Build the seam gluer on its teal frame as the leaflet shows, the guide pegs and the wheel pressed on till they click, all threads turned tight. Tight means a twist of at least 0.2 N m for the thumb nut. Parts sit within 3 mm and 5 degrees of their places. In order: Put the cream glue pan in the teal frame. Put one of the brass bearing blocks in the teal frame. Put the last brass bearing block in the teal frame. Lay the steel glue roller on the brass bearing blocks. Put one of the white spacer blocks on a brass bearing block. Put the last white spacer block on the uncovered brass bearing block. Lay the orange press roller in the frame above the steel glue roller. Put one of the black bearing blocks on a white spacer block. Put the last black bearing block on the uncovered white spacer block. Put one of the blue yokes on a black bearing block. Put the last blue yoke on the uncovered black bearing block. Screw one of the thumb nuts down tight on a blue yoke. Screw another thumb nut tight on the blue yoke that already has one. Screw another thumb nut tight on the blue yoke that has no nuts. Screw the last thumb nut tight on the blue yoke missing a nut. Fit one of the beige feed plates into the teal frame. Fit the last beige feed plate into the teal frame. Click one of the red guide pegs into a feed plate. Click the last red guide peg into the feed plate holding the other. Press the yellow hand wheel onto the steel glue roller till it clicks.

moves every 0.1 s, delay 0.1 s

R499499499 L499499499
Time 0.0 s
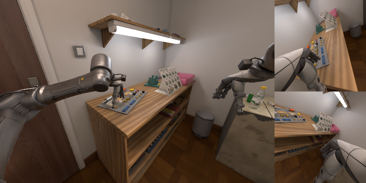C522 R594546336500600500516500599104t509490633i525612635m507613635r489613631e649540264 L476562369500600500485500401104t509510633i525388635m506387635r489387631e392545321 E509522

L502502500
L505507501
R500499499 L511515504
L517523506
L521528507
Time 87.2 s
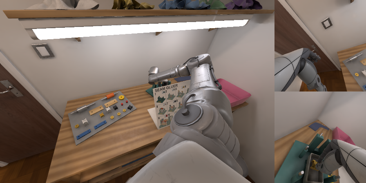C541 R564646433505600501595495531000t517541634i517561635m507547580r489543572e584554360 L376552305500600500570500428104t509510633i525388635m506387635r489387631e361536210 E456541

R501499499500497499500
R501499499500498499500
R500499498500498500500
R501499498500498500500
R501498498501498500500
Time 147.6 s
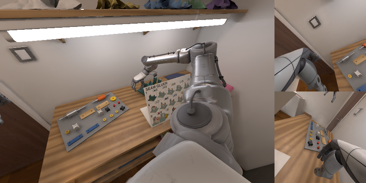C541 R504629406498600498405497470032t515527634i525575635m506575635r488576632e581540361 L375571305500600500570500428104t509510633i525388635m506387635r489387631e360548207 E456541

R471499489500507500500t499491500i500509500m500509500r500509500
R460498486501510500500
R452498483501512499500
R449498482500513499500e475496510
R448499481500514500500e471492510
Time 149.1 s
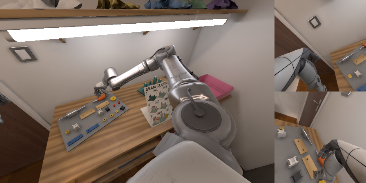C541 R429629382499600499406500535050t513518634i525584635m506584635r488585632e538549371 L375571305500600500570500428104t509510633i525388635m506387635r489387631e360548207 E456541

R447499483501513500500e446516495
R447499483501514500500e443514492
R448499483501514500500e442514488
R448500482501514500500e442516484
R447497483501513500500e441511479
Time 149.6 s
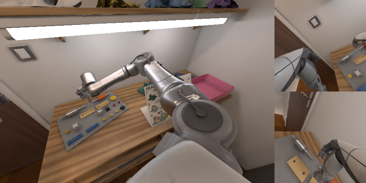C541 R405628374500600499416500554050t513518634i525584635m506584635r488585632e516555368 L375570305500600500570500429104t509510633i525388635m506387635r489387631e361548207 E456541

R449505482501513500500e440514474
R452509484501513500500
R462522486501511500500
R473531491501507500500
R487531496501504500500
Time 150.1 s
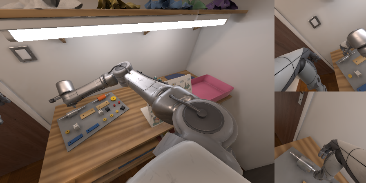C541 R380637366501600499430501571050t513518634i525584635m506584635r488585632e486565353 L376571305500600500570500428104t509510633i525388635m506387635r489387631e361548207 E456541

R497523499
R502512500
hold
hold
hold
hold
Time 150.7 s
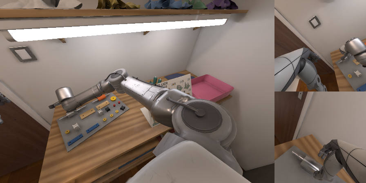C541 R378643365500600500431500572050t513518634i525584635m506584635r488585632e484569350 L376571305500600500570500428104t509510633i525388635m506387635r489387631e361548207 E456541

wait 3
R502499500
R503499501
hold
R503499500
hold
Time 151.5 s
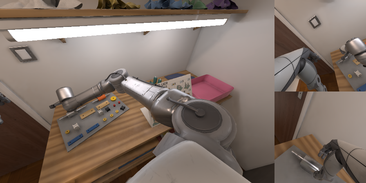C541 R379643366500600500431500572050t513518634i525584635m506584635r488585632e484569351 L376571305500600500570500428104t509510633i525388635m506387635r489387631e361548207 E456541

hold
R497504495
R493510491500501501500e487508488
R492516490e487510486
R495518493
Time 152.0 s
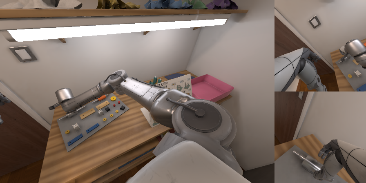C541 R377646363500600500431500573050t513518634i525584635m506584635r488585632e481572348 L376572305500600500570500428104t509510633i525388635m506387635r489387631e361548207 E456541

R498517495
R500513499
R502507500
hold
hold
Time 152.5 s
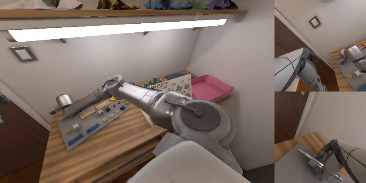C541 R375654362500600500431500573050t513518634i525584635m506584635r488585632e480576345 L376572305500600500570500428104t509510633i525388635m506387635r489387631e361548207 E456541

hold
Rt501506500i500497500m500496500r500496500
Rt501508500i500496500m500495500r500495500
Ri500495500m500495500r500495500
Rt501505500i500496500m500495500r500494500
Rt500500499i500496500m500495500r500494500
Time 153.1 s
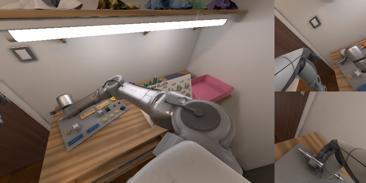C541 R375653362500600500431500573039t514524635i525579635m506579635r488579632e480576345 L376572305500600500570500428104t509510633i525388635m506387635r489387631e361548207 E456541

Ri500496500m500495500r500494500
Ri500496500m500500499r500500499
Rt500501500i500496500
Rt500506499i500498499m500497499r500498499
Rt502520496i499491498m500493499r500498500
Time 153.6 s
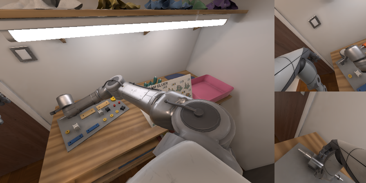C541 R375653362500600500431500573038t514522634i525575636m506577635r488576631e480576345 L376572305500600500570500428104t509510633i525388635m506387635r489387631e361548207 E456541

Rt503531491i498484496m500489498r500497500
Rt503534489i498482495m500489497r500496499
Rt503533489i499481494m500488496r500495499
Rt503533489i499481494
Rt503533489m499488496
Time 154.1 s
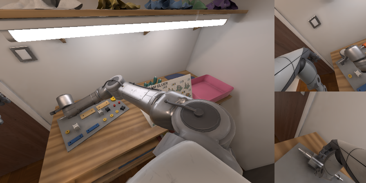C541 R375654362500600500431500573033t514525634i525574635m507575635r488575631e480576345 L376572305500600500570500428104t509510633i525388635m506387635r489387631e361548207 E456541

Rt503533489
Rt503533489
Rt503533489
Rt503533489
R501494499t503533489
R501486499t503533489
R504473501t503533489
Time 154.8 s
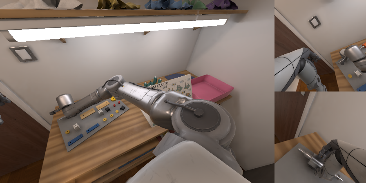C541 R375653362500600500431500573033t514525634i525574635m506575635r488575631e480576345 L376572305500600500570500428104t509510633i525388635m506387635r489387631e361548207 E456541

R510460504t503533489
R520455508t503533489e518470522
R533459514t503534489
R544470519t503534489
R550480522t503534489
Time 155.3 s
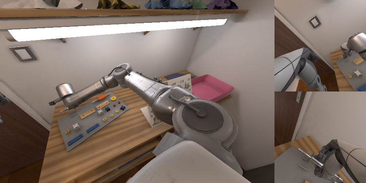C541 R387633368499600501431499573033t514525634i525574635m506574635r488575631e494562358 L376571305500600500570500428104t509510633i525388635m506387635r489387631e361547207 E456541

R552487523t503534489e546488523
R553489523t503534489e547487520
R553490523t503534489e548487517
R553490523t503534489e548489514
R553490523t503534489e547489511
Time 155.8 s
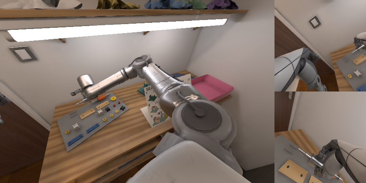C541 R411628378499600500431499573033t514525634i525574635m506574635r488575631e514557367 L376571305500600500570500428104t509510633i525388635m506387635r489387631e361547207 E456541

R553489523t503534489e546487508
R553489523500499499500t503533489m500488496e546485505
R553489523t503534489e546485502 Le500500501
R553491523t503534489r501495499e545487499 Le500502501
R552490523t503534489e545485497
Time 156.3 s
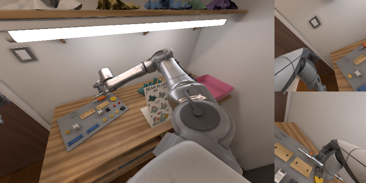C541 R440623392500600501431499572033t514525634i525574635m507574635r488575631e545549371 L375572305500600500570500428104t509510633i525388635m506387635r489387631e360548207 E456541

R552489522t503534489
R551488522t503534489
R551489522t503534489
R551490522t503534489
R551489522t503534489
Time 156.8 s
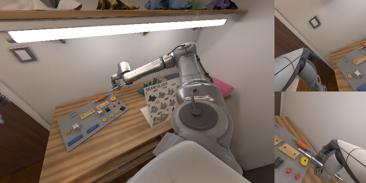C541 R467619404500600500431499572033t514525634i525574635m507574635r489575631e568541366 L375572305500600500570500428104t509510633i525388635m506387635r489387631e360548207 E456541

R551489522t503534489
R552489522t503534489
R551489522t503534489i498482495
R551489522t503534489
R551489522t503534489
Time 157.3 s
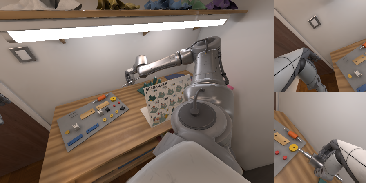C541 R491615415500600500431499572033t514525634i525574635m507574635r489575631e582535359 L375572305500600500570500428104t509510633i525388635m506387635r489387631e360548207 E456541

R551489521500500499500t503534489
R550489521t503534489
R550492522t503534489
R551497522t503534489
R549506521t503534489
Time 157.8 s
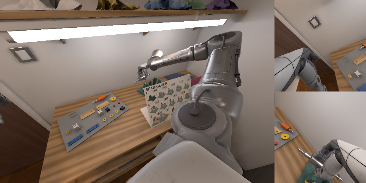C541 R517612428500600500431500572033t514525634i525574635m507574635r489575631e593529351 L375572305500600500570500428104t509510633i525388635m506387635r489387631e360548207 E456541

R547516520t503534489
R540527517t503534489e493507507
R532538513t503534489
R522544509t503534489
R514548504t503534489
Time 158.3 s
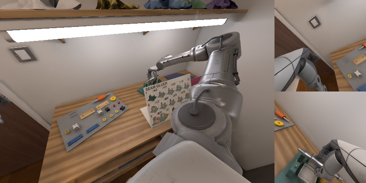C541 R539628438500600500431500572033t514525634i525574635m507574635r489575631e592532353 L375571305500600500570500429104t509510633i525388635m506387635r489387631e360548207 E456541

R507541501t503534489
R503530499t503534489
R501516498t503534489
R499505498t503534489
Rt503534489
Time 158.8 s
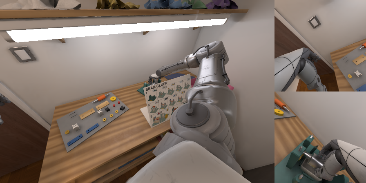C541 R541643438500600500431500572033t514525634i525574635m507574635r489575631e589539356 L375571305500600500570500428104t509510633i525388635m506387635r489387631e360548206 E456541

Rt503534489
R500497498500499500500t503534489
Rt503534489
Rt503534489
Rt503534489
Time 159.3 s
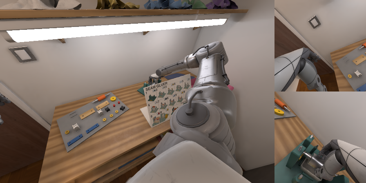C541 R541642438500600500430500571033t514525634i525574635m507574635r489575631e589540356 L375571305500600500570500428104t509510633i525388635m506387635r489387631e360548207 E456541

Rt503534489
Rt503534489
R499498498t503534489
R498497497t503534489
R498497496t504534489
Rt504534489
R499497498t504534489
Rt504534489
Rt504534489
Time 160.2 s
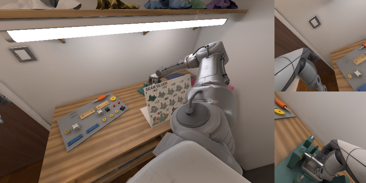C541 R540642438501600500430500571033t514525634i525574635m507574635r489575631e589540356 L375571305500600500570500428104t509510633i525388635m506387635r489387631e360548207 E456541

R500498499t504534489
R501500499500500501500t504534489m499487495
R501502499t504534489
R501505499t504534489
R499505499t504534489r499495499
R500505498t504534489e493504505
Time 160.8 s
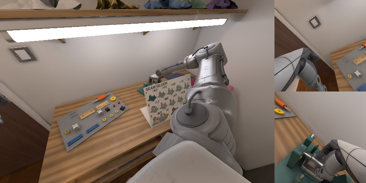C541 R541644438500600500430500571033t514524634i525574635m507574635r489575631e588541357 L375571305500600500570500428104t509510633i525388635m506387635r489387631e360548207 E456541

R501503498t504534489
Rt504534489
Rt504534489
Rt504534489
Rt504534489
Rt504534489
R499499498t502524494i498488497m500491497r500496499
Rt501507499i500496499m500497499r500499500
Rt500499500i500501500m500501500r500501500
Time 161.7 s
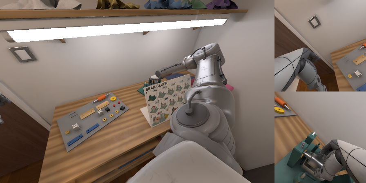C541 R541646438500600500430500571034t514524634i524574635m507574635r488574631e587542358 L375572305500600500570500428104t509510633i525388635m506387635r489387631e360548207 E456541

hold
Ri500501500m500501500r500501500
Rt500500499i500501500m500501500r500502500
Rt500498500i500504500m500504500r500504500
Rt499496500i500507500m500505500r500505500
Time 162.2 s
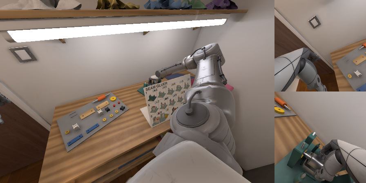C541 R541646438500600500430500571038t514521634i525575635m507576635r488577631e587542358 L375572305500600500570500428104t509510633i525388635m506387635r489387631e360548207 E456541

Rt500498500i500507500r500505500
Rt500499500i500506500m500504500r501504500
Rt500501500i500501500r501504500
Rt500502500i500499500
Ri500498500m500502501r500504500
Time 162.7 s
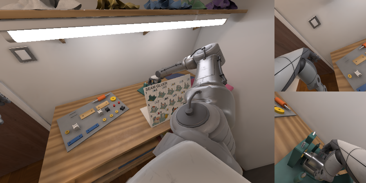C541 R541647438499600500430500571046t513519634i525583635m507581635r489580631e587542358 L375572305500600500570500428104t509510633i525388635m506387635r489387631e360548207 E456541

Rt500501500r500504500
hold
R499497499r500504500
R499490499
R498479499m500499500r499504501
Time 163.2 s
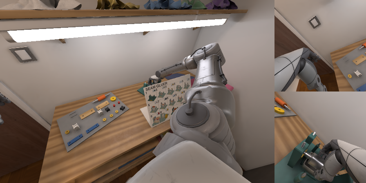C541 R541645438500600500430500571045t514521634i525581635m507583636r489582631e587541357 L375572305500600500570500428104t509510633i525388635m506387635r489387631e360548207 E456541

R497463498
R493452496500498500500
R485448493500496500500r500498500
R476451490500493500500r500497499
R464459487500491500500
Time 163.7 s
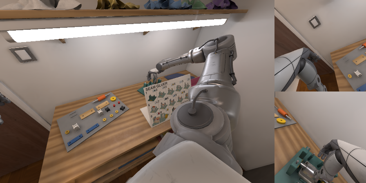C541 R535623436500600500426500567045t514521634i525581635m506581636r488583632e592531353 L375571305500600500570500428104t509510633i525388635m506387635r489387631e360548207 E456541

R455470484500488500500
R449484482500487500500
R447493480500486500500e480504514
R446501479500486500500e477505515
R447504478500486501500e475507516
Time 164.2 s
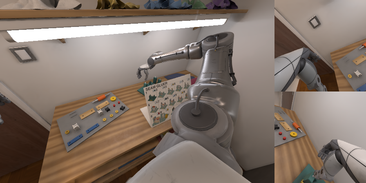C541 R512615429500600501414500551045t514521634i525581635m506581636r488582631e589530355 L375571305500600500570500428104t509510633i525388635m506387635r489387631e360548207 E456541

R447506476499485501500e473508516
R449505474500485500500
R450505472500486500500
R451505470500486500500
R452506468500486501500
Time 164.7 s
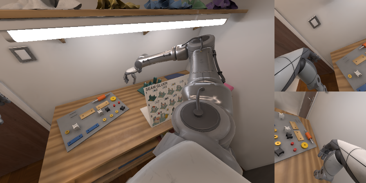C541 R485619416500600500404500527045t514521634i525581635m506581636r488582631e577534362 L375571305500600500570500428104t509510633i525388635m506387635r489387631e360548207 E456541

R453506467500486501500
R454506464500486500500e469508511
R456505462500486500500e468506510
R458505461500486500500e467507509
R458505460500486501500e468511508
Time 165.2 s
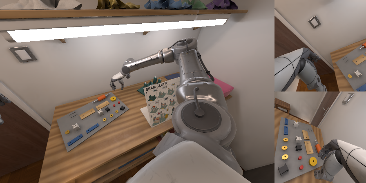C541 R459623397500600500400500499045t514521634i525581635m506581636r488582631e560538368 L375572305500600500570500428104t509510633i525388635m506387635r489387631e360548207 E456541

R459506460500486501500e466510507
R459506460500487500500
R459506460500487500500
R459505460500486500500
R459505460500486500500e459511501
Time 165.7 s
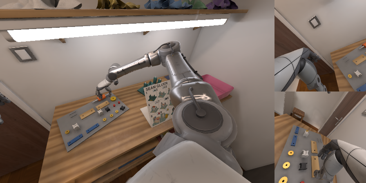C541 R438627376500600500403501474045t514521634i525581635m506581636r488582631e542543371 L375571305500600500570500428104t509510633i525388635m506387635r489387631e360548207 E456541

R459505459500486501500e457510499
R459506459500487501500
R459505460500487500500
R459505460500486500500
R460506460500486500500e451517489
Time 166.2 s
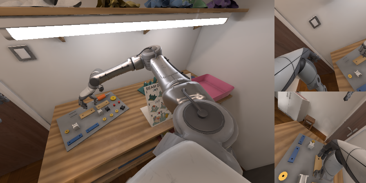C541 R416629356501600500413501451045t514521634i525581635m506581636r488582631e519548369 L375570305500600500570500429104t509510633i525388635m506387635r489387631e360547207 E456541

R460506460500487501500e450515486
R461507461500487501500e452516483
R464512464500488500500e453521480
R470516471500490500500e460522480
R483519482500494501500e476520486
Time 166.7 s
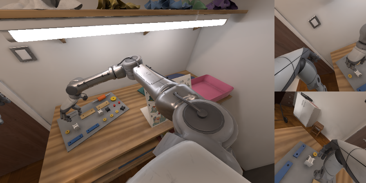C541 R397636337501600500426501433045t514521634i525581635m506581636r488582631e496558360 L376572305500600500570500428104t509510633i525388635m506387635r489387631e361548207 E456541

R494517492e488516492
R500510499
R502503500
hold
hold
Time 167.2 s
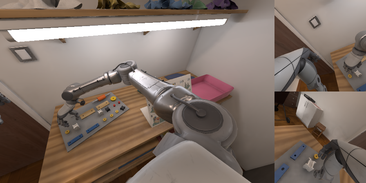C541 R395641335500600500427500431045t514521634i525581635m506581636r488582631e494561358 L376571305500600500570500428104t509510633i525388635m506387635r489387631e361547207 E456541

hold
hold
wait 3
R502499500
R503499501
hold
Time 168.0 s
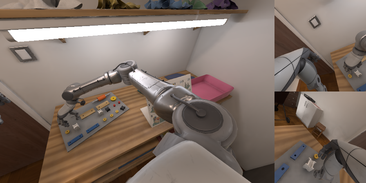C541 R395641336500600500427500432045t514521634i525581635m506581636r488582631e494561359 L376571305500600500570500428104t509510633i525388635m506387635r489387631e361547207 E456541

hold
hold
R505504495t500502500i500498500m500497500r500498500
R509510491t500501500i500500501m500499500r500496500
R511516490t501509499i500495500m500497499
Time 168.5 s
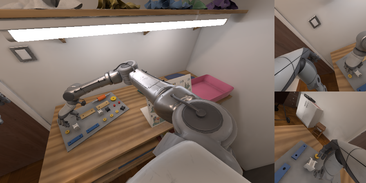C541 R397643334500600500427500432042t514522634i525580635m506580636r488580631e495562359 L376571305500600500570500428104t509510633i525388635m506387635r489387631e361547207 E456541

R509518492t500501500i500499500m500498500r500500501
R505518495t500502500i500497500m500498500r500499500
R502514498t501513497i499491498m500495499
R501508500t500499500i500499500m500499500
hold
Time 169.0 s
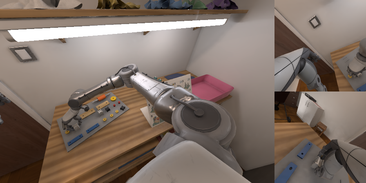C541 R399651332500600500427500432027t515531633i524573635m506575635r488578631e496567359 L375571305500600500570500428104t509510633i525388635m506387635r489387631e361547207 E456541

hold
Rm500501500
Rt500500501i500498500m500498500r500499500
Rt501504501i500494500m500495500r500495500
Rt501508500i500491500m500491500r500492500
Rt502510500i500490500m500490500r500490500
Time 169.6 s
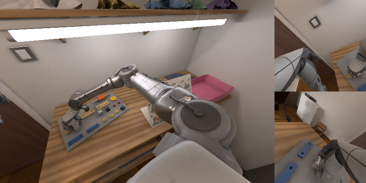C541 R399651332500600500427500432031t515526635i525573636m506573635r488575631e496567359 L375571305500600500570500428104t509510633i525388635m506387635r489387631e361547207 E456541

Rt501505500i500494500m500495500r500496500
Rt500506498i500497499m500499499r500495500
Rt502521493i499491496m500496497
Rt504533487i498484493m500492496
Rt504534486i497481492m499489495
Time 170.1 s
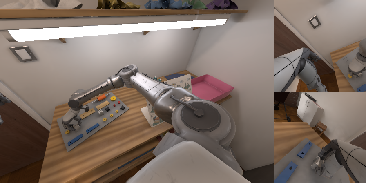C541 R399651332500600500427500432022t515531634i525569635m507570635r488565631e496567359 L375571305500600500570500428104t509510633i525388635m506387635r489387631e361547207 E456541

Rt503533487i497479492m499488495r500498500
Rt503532487m499487495
Rt503532487
Rt503532487
Rt503532487
Rt503532487
R501497499t503532487
R501490499t503532487
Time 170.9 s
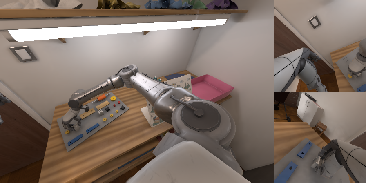C541 R399651332500600500427500432021t516532634i525569635m506570635r488563631e496567359 L375571305500600500570500428104t509510633i525388635m506387635r489387631e361547207 E456541

R502481500t503532487e499488502
R504467502t503532487e503479505
R509455505t503532487e511473509
R518451511t503532487e519473512
R527455517t503532487e526474513
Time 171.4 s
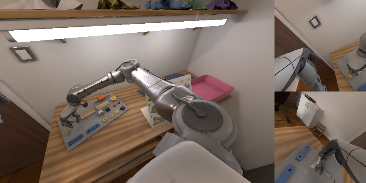C541 R401637334500600500427500432021t516532634i525569635m506570635r488563631e502555363 L376572305500600500570500428104t509510633i525388635m506387635r489387631e361548207 E456541

R535464524t503532487
R542475529t503532487
R547486532t502532487
R548492533499499499500t502532487
R548494533t502532487
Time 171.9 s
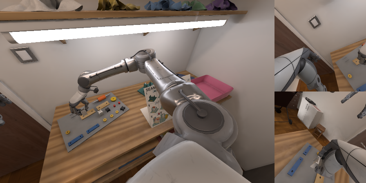C541 R418624346499600500427500432021t516532634i525569635m506570635r488563631e519550369 L375573305500600500570500428104t509510633i525388635m506387635r489387631e360548207 E456541

R548494533t502532487
R548494533t502532487
R548495533t502532487e536491500 Le500502502
R548495533t502532487e533491499 L501499499
R548494533t502532487e534493497
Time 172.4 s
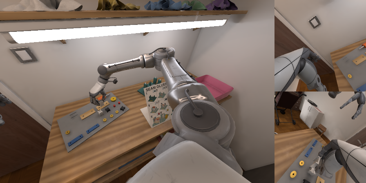C541 R444620365499600500428499431021t516532634i525569635m506570635r488563631e545545371 L375572305500600500570500428104t509510633i525388635m506387635r489387631e360548207 E456541

R548494533t502532487e532495496
R548494533t502532487e530496495
R548495533t502532487e526497495
R547494533t502532487e523498495
R547494533t502532487e520499495
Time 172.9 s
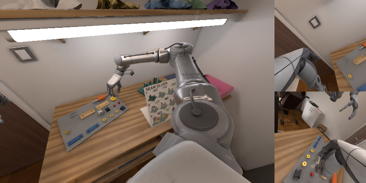C541 R469617382500600500428499431021t516532634i525569635m506570635r488563631e563542368 L375571305500600500570500428104t509510633i525388635m506387635r489387631e360547207 E456541

R546494532501499500500t502532487e517496495
R546494532t502532487
R546493532t502532487
R547494532500500499500t502532487
R547494532t501532487
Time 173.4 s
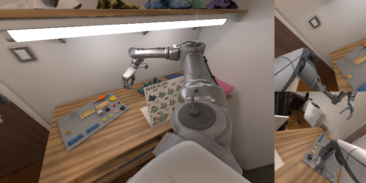C541 R493614400499600500428499430021t516532634i525569635m506570635r488563631e572540365 L375571305500600500570500428104t509510633i525388635m506387635r489387631e360547207 E456541

R546494531t501532487
R546494531t501532487e498501501
R546494532t501532487
R545496531t501532487
R539508527t501532487
